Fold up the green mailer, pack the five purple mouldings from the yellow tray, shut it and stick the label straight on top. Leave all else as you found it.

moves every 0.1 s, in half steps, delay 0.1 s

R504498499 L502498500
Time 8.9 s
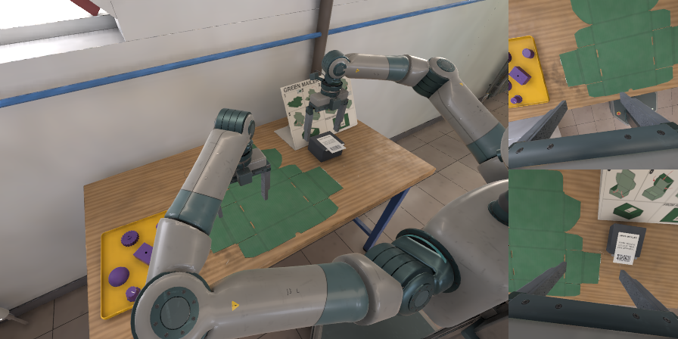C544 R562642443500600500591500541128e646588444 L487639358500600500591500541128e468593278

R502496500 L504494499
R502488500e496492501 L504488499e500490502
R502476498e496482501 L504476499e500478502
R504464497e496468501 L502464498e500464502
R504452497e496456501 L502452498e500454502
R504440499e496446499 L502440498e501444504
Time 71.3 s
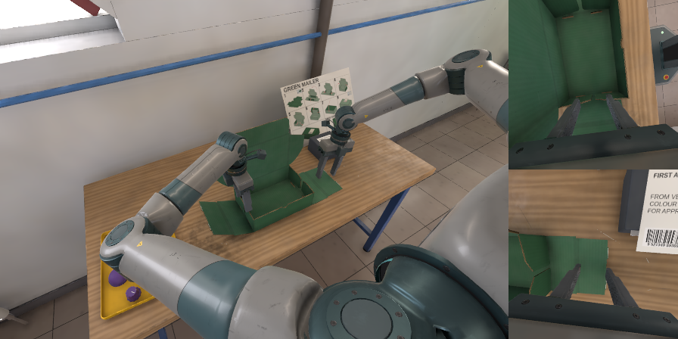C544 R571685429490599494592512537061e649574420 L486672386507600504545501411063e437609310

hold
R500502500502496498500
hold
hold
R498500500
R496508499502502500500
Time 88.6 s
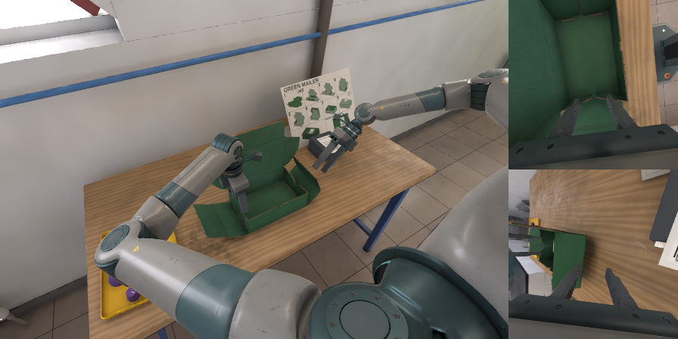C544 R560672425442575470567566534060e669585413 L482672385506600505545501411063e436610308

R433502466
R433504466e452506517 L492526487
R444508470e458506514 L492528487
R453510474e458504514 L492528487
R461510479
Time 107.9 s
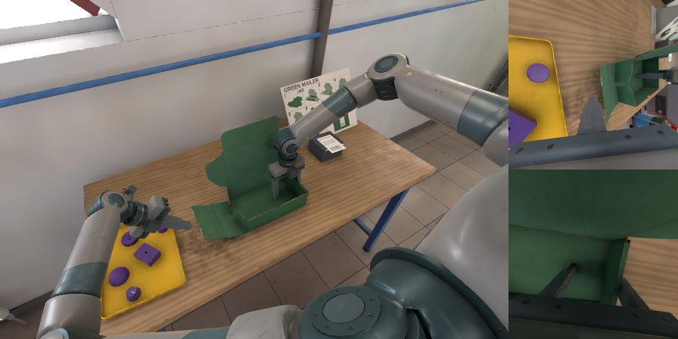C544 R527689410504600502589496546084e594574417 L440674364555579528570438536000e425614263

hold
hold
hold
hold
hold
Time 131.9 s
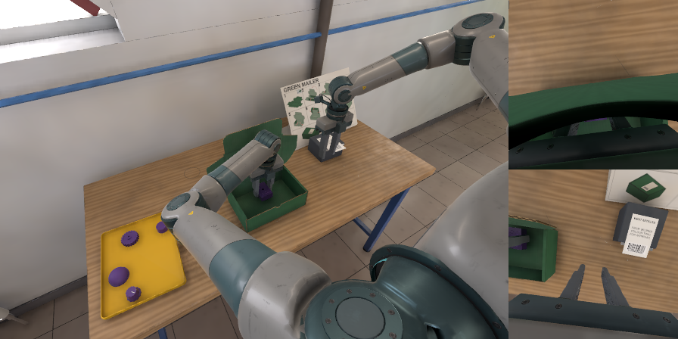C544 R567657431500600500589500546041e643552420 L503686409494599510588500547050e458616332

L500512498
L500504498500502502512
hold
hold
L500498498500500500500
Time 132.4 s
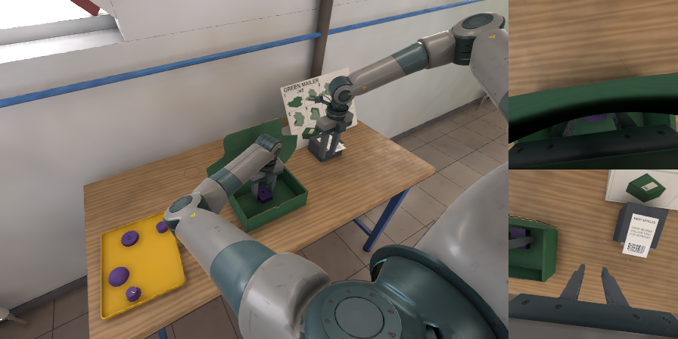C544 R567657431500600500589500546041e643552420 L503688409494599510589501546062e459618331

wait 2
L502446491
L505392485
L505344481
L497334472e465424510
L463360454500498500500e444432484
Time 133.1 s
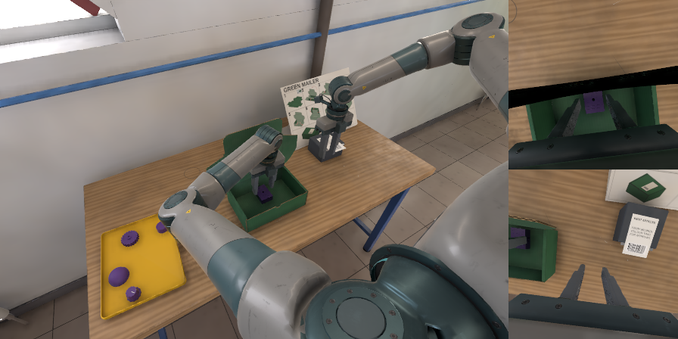C544 R567657431500600500589500546041e643552420 L503676408494599511589501546062e457613332

L423396433500496500515
L386442413498494500500
L364474403498494498500
L355496399498494498500
L352504401498492498500
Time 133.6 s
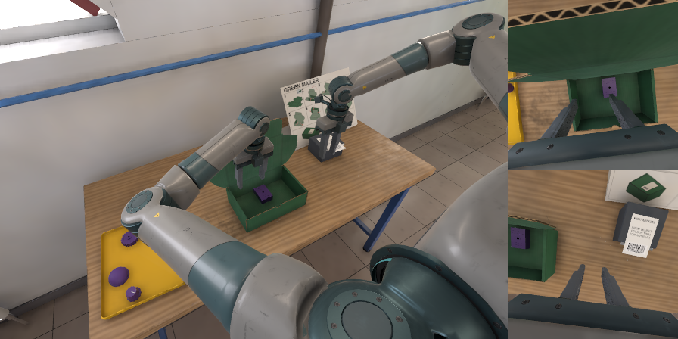C544 R567657431500600500589500546041e643552420 L489657396493599511588501548077e442603322

L351508408498492500500e421484368
L346510416
L341512430500494500500
L335516441500492500500
L331516454500492500500
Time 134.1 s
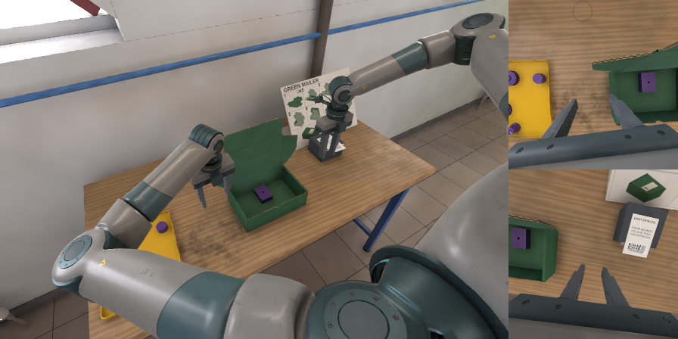C544 R567657431500600500589500546041e643552420 L459659378494599510585500552077e426601295

L330516460500492502500
L329518464500494502500
L329518464500494502500e483480450
L329516464500494502500
L329516464500492502500
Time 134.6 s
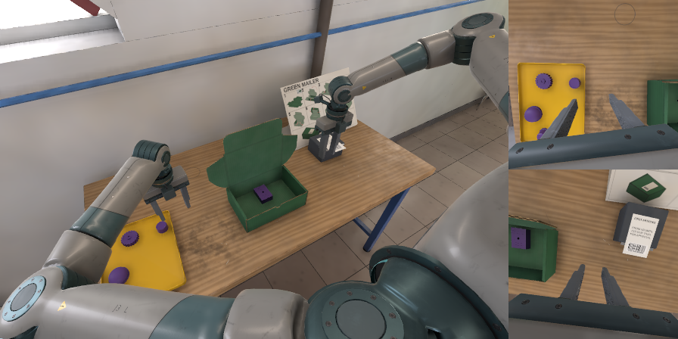C544 R567657431500600500589500546041e643552420 L426663370494599510583500556077e421598279

L329516464500492502500
L333522466500492502500
L356548472
L388572476500496502500
L432566484
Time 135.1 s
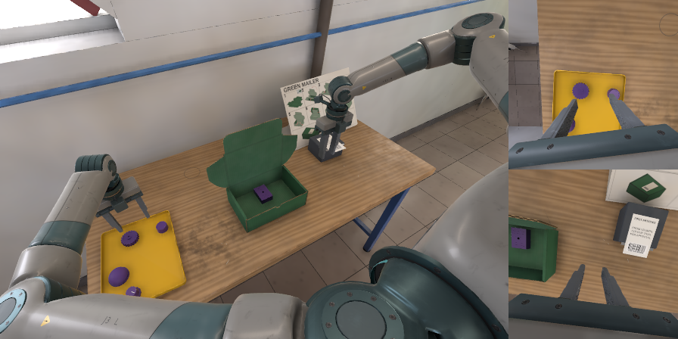C544 R567657431500600500589500546041e643552420 L392667364494599509580500560077e419596275

L466542492501498504500
hold
hold
L504498499
hold
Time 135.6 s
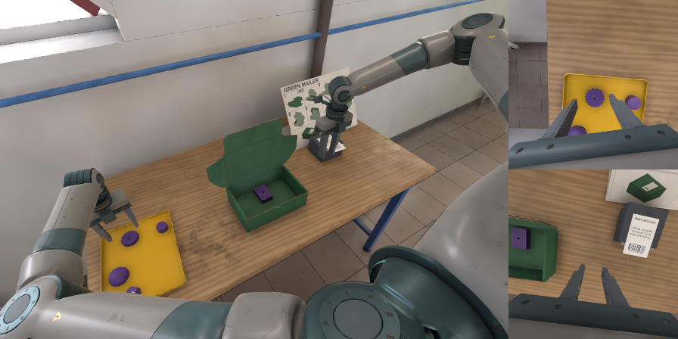C544 R567657431501600500589499546041e643552420 L383676362493599509579500561077e421599277

hold
hold
L504496499
L504496501
L504496501
hold
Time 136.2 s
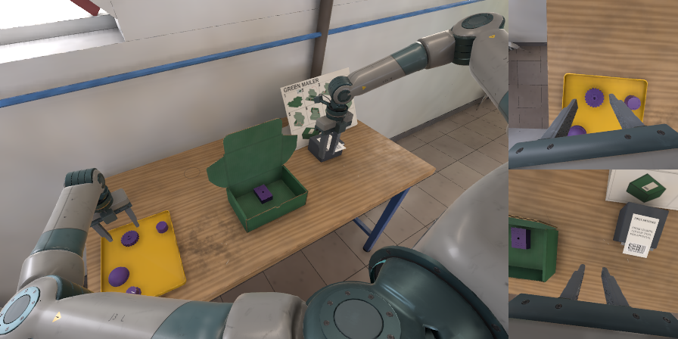C544 R567657431501600500589499546041e643552420 L384676362492599509579501561077e421599277

hold
hold
L506520499
L506542501
L506560501
L504562501e512524520
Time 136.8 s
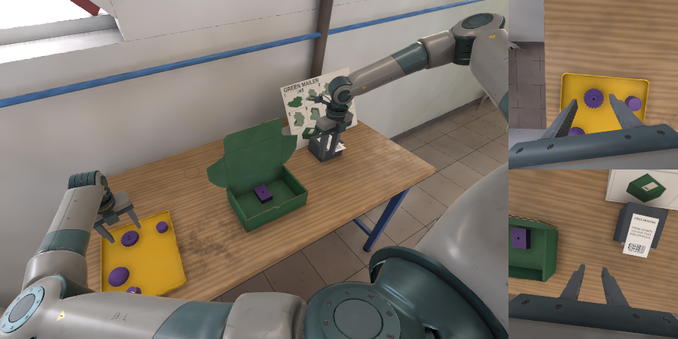C544 R567657431501600500589499546041e643552420 L384680362492599509579500561077e421600277

L504550499
L502532500502500500500
hold
hold
L504500499
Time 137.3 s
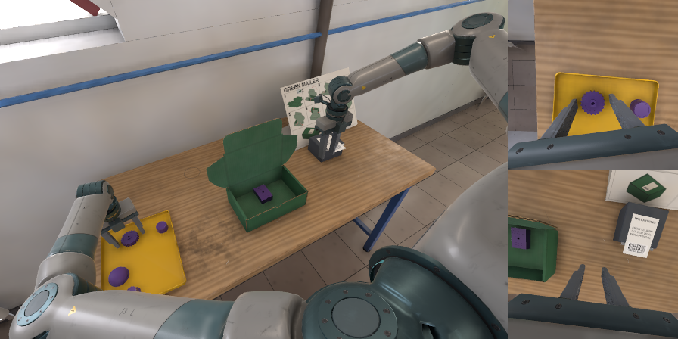C544 R567657431501600500589499546041e643552420 L384688363493599510579500561077e422604279

L504498497500500500460
L504498497500500500460
L502498498500500500460
L502498498500500500490
L502498500500500500490
L502498500500500500490
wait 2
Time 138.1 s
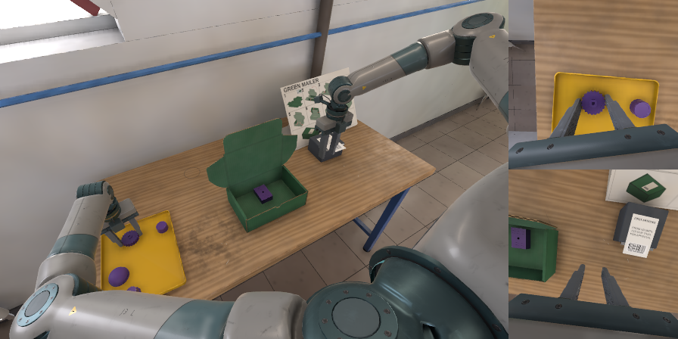C544 R567657431501600500589499546041e643552420 L384688363493599510579500561057e423604279

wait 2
L506446499
L514396501
L547374512
L589388522500502500500
L630426533498504500500e496478509
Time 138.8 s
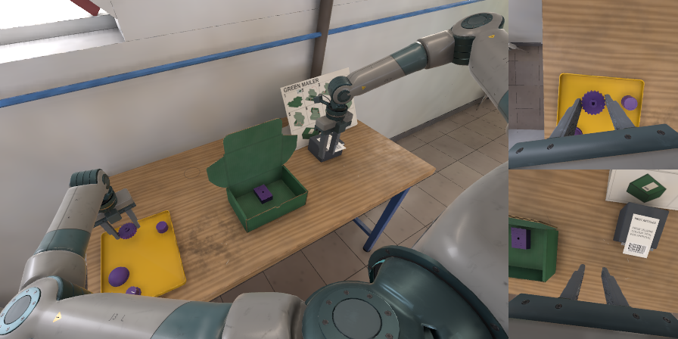C544 R567657431501600500589499546041e643552420 L388675364492599510579500561057e421599276

L652454539498506500500
L664474543498506498500
L669482544500508498500
L671484544
L671486546500506498500
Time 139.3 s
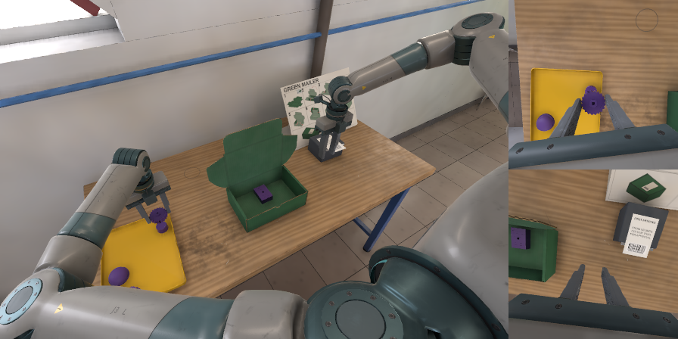C544 R567657431501600500589499546041e643552420 L417667372492599510582501558057e421598279

L671484544500506498500
L671486546500506498500e532518584
L669484546500508498500
L669484546
L671484544500506500500
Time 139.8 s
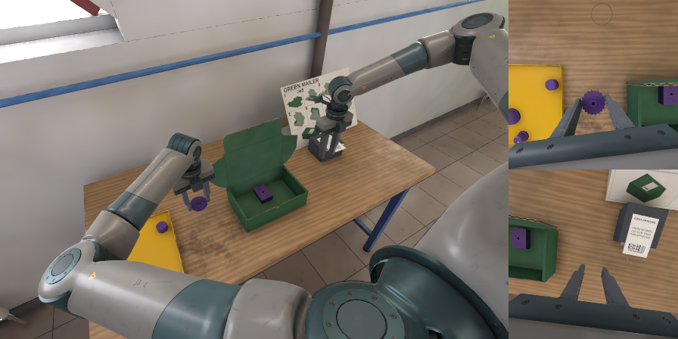C544 R567657431501600500589499546041e643552420 L450664381493599510584500554057e425602292

L671484544500506500500
L669484544500506500500
L669484544500506498500e573514611
L666484543500508498500e580510611
L666484543e587508610
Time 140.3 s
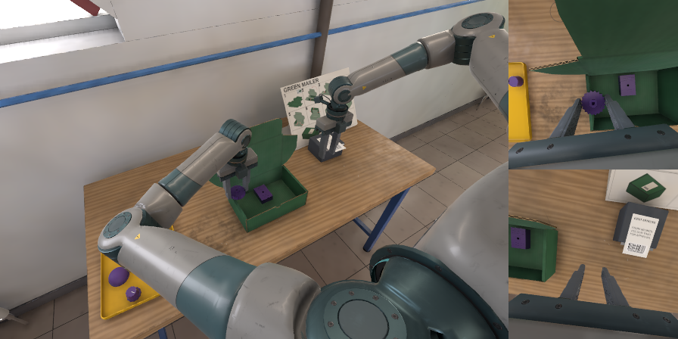C544 R567657431501600500589500546041e643552420 L483662391494599510586500551057e437606313

L666484543502506500500e597508608
L664488543502506500500e604508603
L652508539502506500500e604516589
L628528533e594524568
L587530521502504498500e565520543
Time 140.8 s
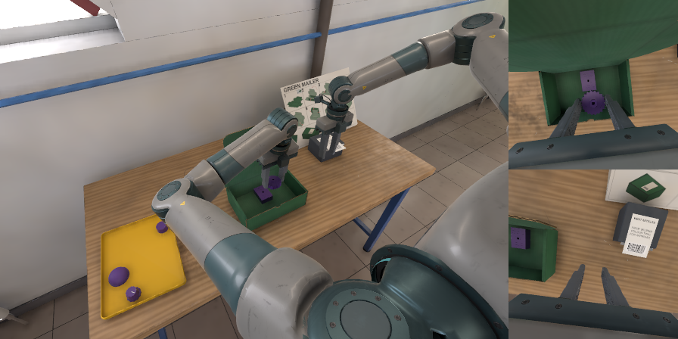C544 R567657431500600500589500546041e643552420 L515661399494599510588500547057e455607334

L547520510e537514522
hold
hold
L499498496500500500500
hold
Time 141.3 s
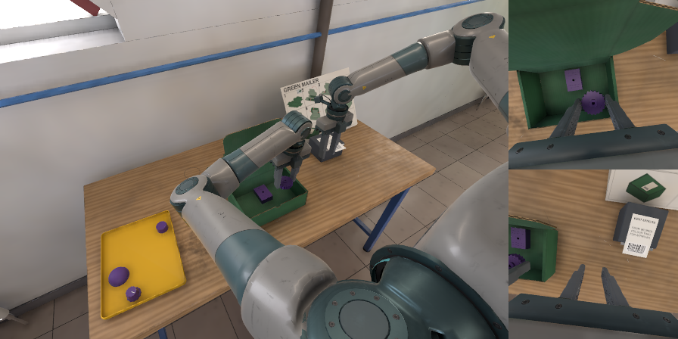C544 R567657431500600500589500546041e643552420 L523664402495599511589499546057e463610339

L499506496
L497540496
L495580493
L495606493500500502500
L495610495
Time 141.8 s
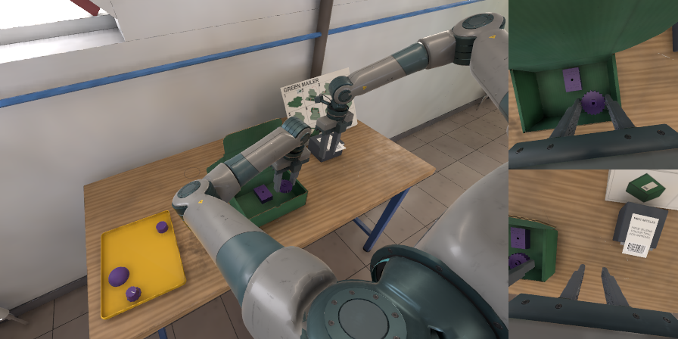C544 R567657431500600500589500546041e643552420 L523671401495599510589500546057e464613338

L497590496
L499570496
L500544498
L500528498
hold
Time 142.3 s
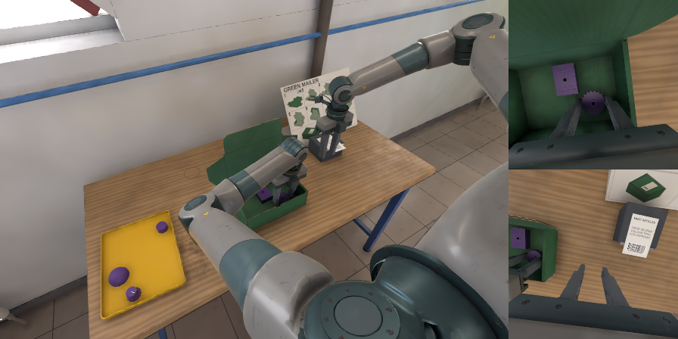C544 R567657431500600500589500546041e643552420 L522687401494599511589501546057e466621334

L500504498500500500512
hold
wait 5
L499498496
L497500494
hold
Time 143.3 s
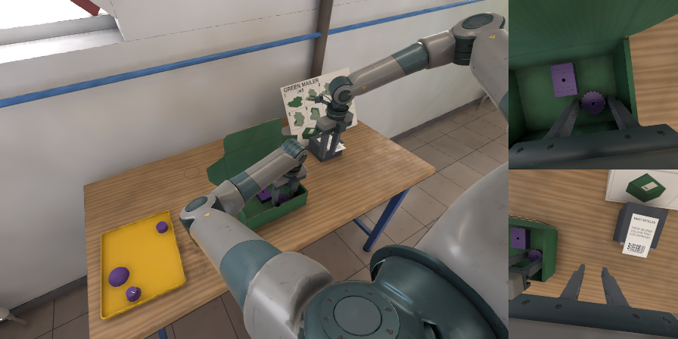C544 R567657431500600500589500546041e643552420 L522688401494599511589501546069e466622334

L497500494
L497498496
hold
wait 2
L500444498e490468512
L500390498e484444523
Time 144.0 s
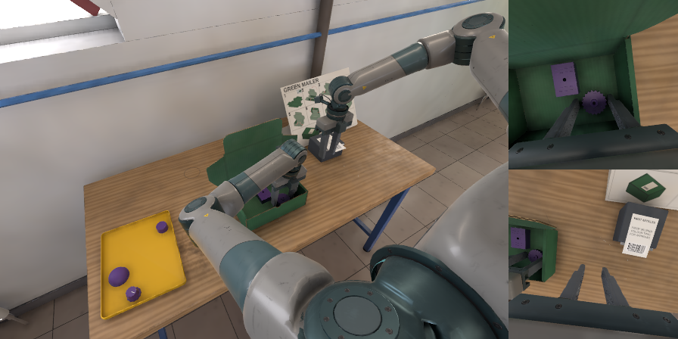C544 R567657431500600500589500546041e643552420 L522689401494599511589501546069e466622333

L495344497e477420531
L486334490500498500500e471412528
L449360477500484500500e444406504
L407396460500466500491e420420472
L368440445498452498500
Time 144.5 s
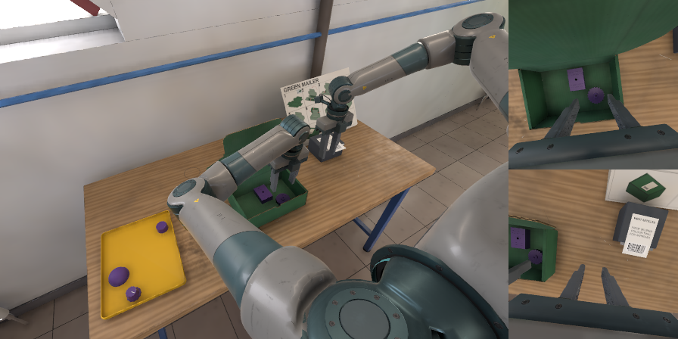C544 R567657431500600500589500546041e643552420 L520664400493599511588500548069e461609337

L346474437498444498500
L337494432498442498500
L335502433500442500500
L335504433500442502500
L335506433500440502500e425492390
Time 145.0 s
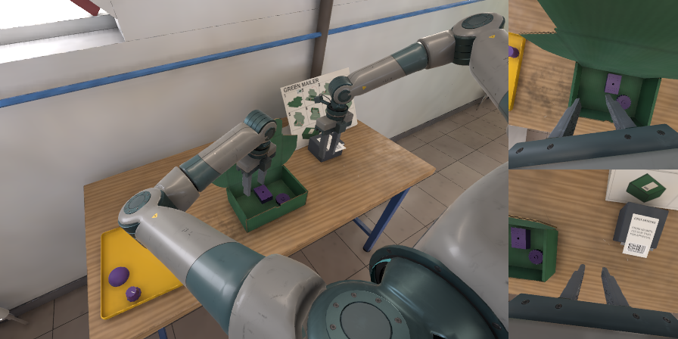C544 R567657431500600500589500546041e643552420 L492657389491599508566500575060e442603321

L334508437500440502500
L331510444500440500500
L329516454500440500500
L329522466500440500500
L329526475500442502500
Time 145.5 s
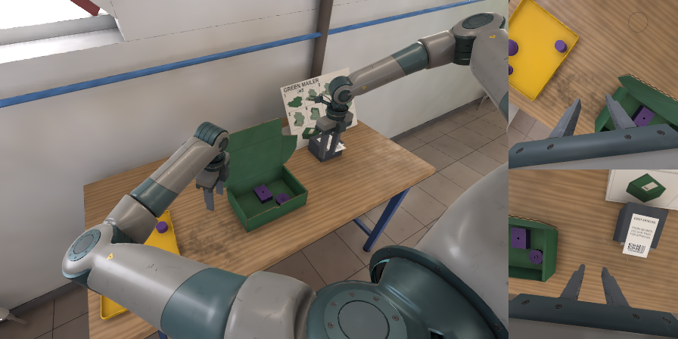C544 R567657431500600500589500546041e643552420 L459659378488599504530500595060e428602299

L328528481500442502500e482492457
L328528483500442502500e486490470
L332532484500442502500
L355556486500450502500
L388580488500462502500
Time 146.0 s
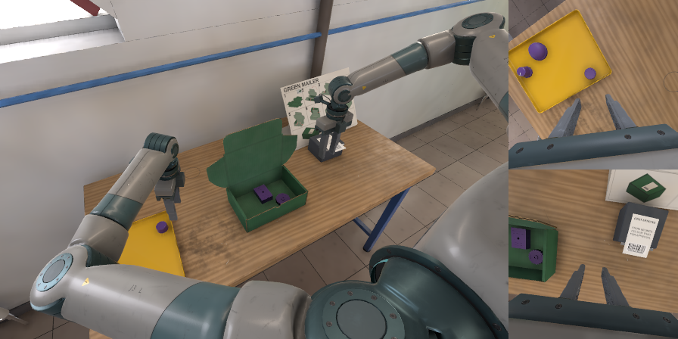C544 R567657431500600500589500546041e643552420 L425665374488599498491500600060e424600290

L431572492500476502500
L467544496
hold
hold
hold
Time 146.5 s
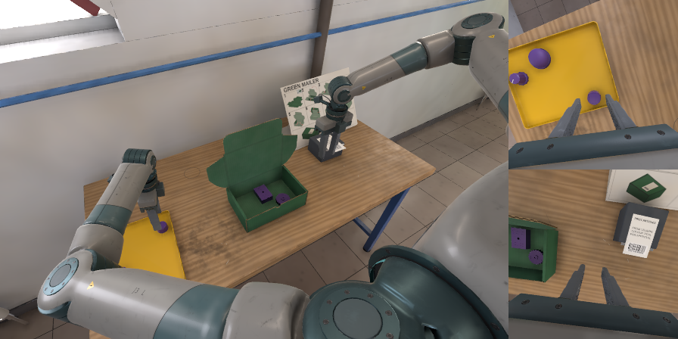C544 R567657431501600500589499546041e643552420 L410676372489599496473501596060e425604289

hold
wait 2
L502498502
L504498501
hold
hold
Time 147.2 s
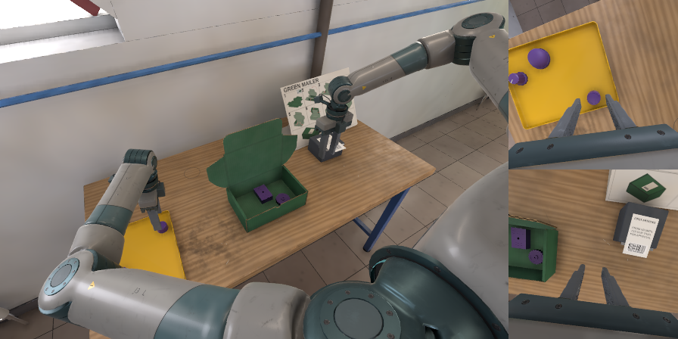C544 R567657431501600500589500546041e643552420 L410676372488599496473500596060e425604290

hold
L502520500
L500542500502502500500
L500558500
L500560500
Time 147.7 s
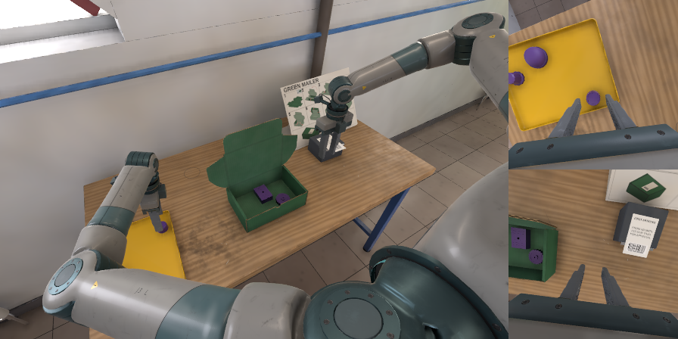C544 R567657431500600500589500546041e643552420 L410680373488599497473500596060e426605290

L500548498
L500532498500500502500
L502518498
hold
hold
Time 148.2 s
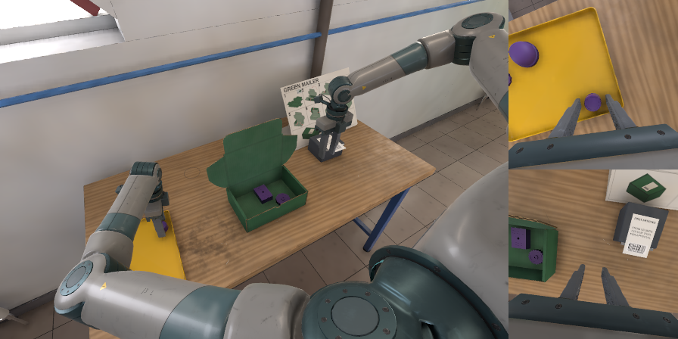C544 R567657431501600500589500546041e643552420 L410688373488599497474500596060e428610290

L502498500500500500460
L502498500500500500460
L502496500500500500460
L502496500500500500490
L502496498500500500490
L502498498500500500490
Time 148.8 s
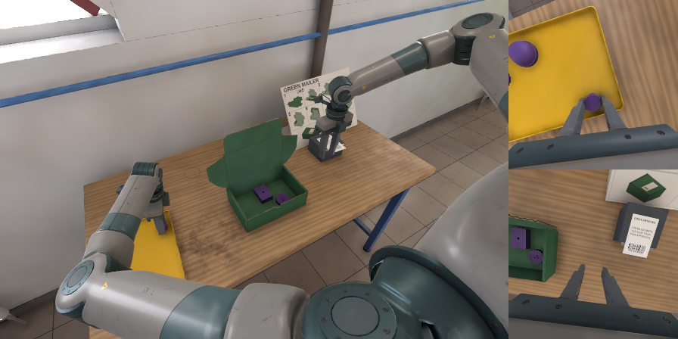C544 R567657431500600500589500546041e643552420 L410688373488599497474500596039e428610291

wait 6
L500496498
hold
hold
L504442499e490472500
L516394499500502500500e481452497
L553370502500516500500
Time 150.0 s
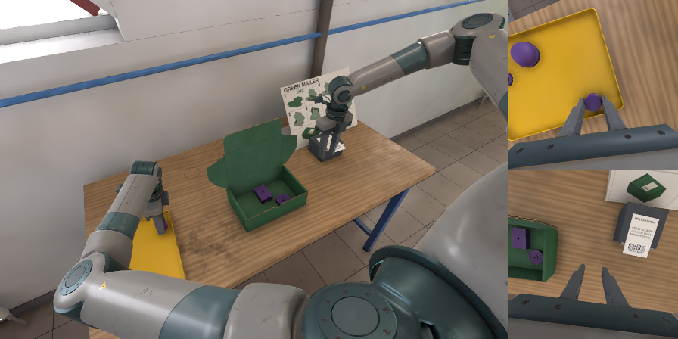C544 R567657431501600500589499546041e643552420 L410685373488599497474500596039e428609290

L596384503500530500500
L638418507500546500500
L660444509498552500500
L675462511498556498500e513502536
L679470512498558498500e520504551
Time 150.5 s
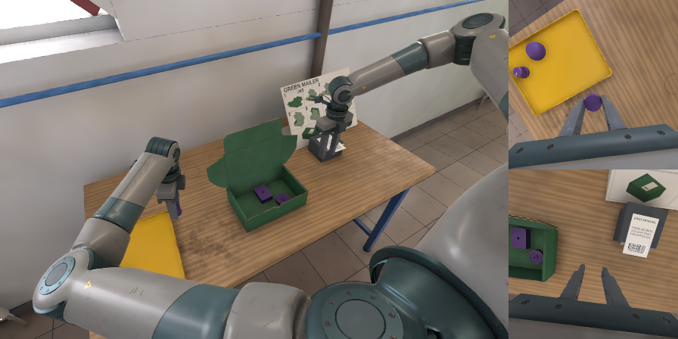C544 R567657431501600500589500546041e643552420 L431666374486599501497499600039e425602289

L681472520498560498500e526504566
L678476530498560498500
L674480551498560498500
L667486569500560498500
L662488584500558498500
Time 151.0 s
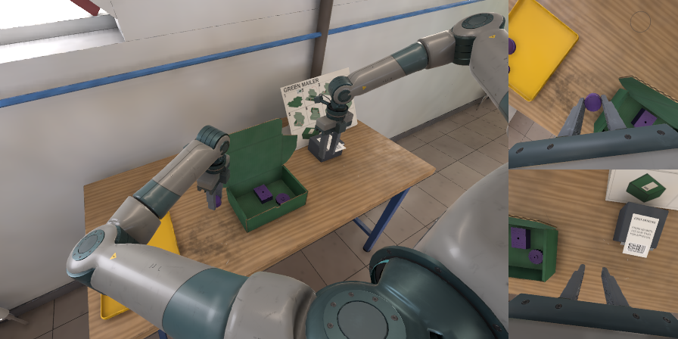C544 R567657431501600500589499546041e643552420 L465662381488599505537500593039e430603302

L657490591500558500500e582498625
L655490593500558500500e590490626
L656490595502558500500
L656490595502558500500
L652494594502558500500
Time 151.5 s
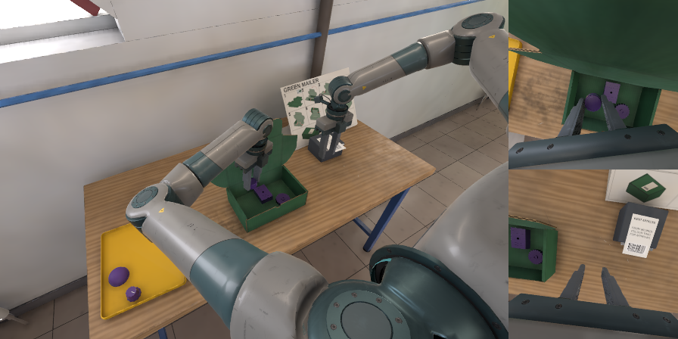C544 R567657431500600500589500546041e643552420 L496660399491599508570501572039e446603326

L633512593502552500500
L607532586502544500500
L568532561502528500500
L534522532502516500500
hold
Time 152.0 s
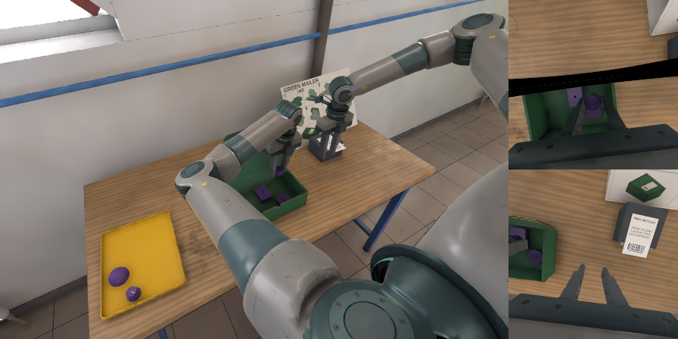C544 R567657431500600500589500546041e643552420 L518664416493599510588501547039e466603344

L500502500
hold
hold
hold
hold
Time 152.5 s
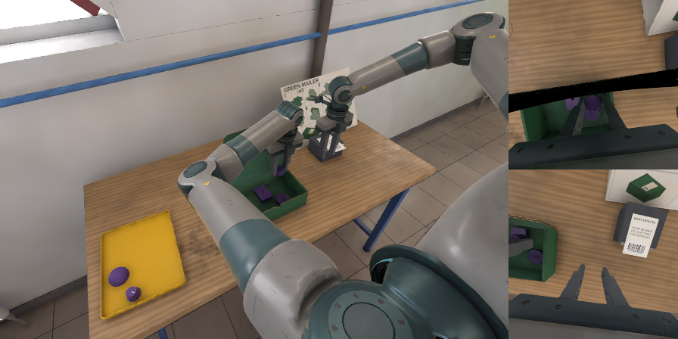C544 R567657431500600500589500546041e643552420 L519665417494599511589501546039e468603345

L497498496
L497498494
hold
hold
hold
